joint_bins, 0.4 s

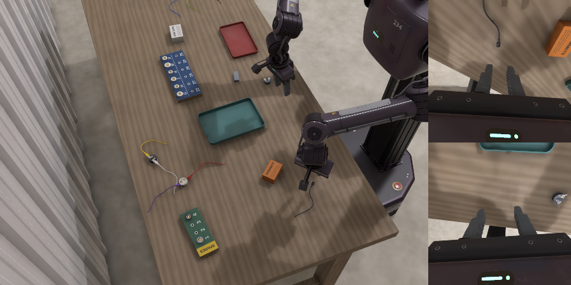R joints 116 25 -115 97 -70 30 -23, 471 -76 131, -13 10 -99, 8 -99 -11, 50. L joints 115 30 -137 71 -73 50 -21, 533 260 107, -27 -20 -94, 58 -81 0, 24. Torso joints 710. Base. Camera 1080 844 1380, -19 -53 -82, -92 40 -4

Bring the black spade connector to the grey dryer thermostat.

129 148 99 114 113 152 107 115 117 135 130 133 138 117 134 56 128 128 128 128
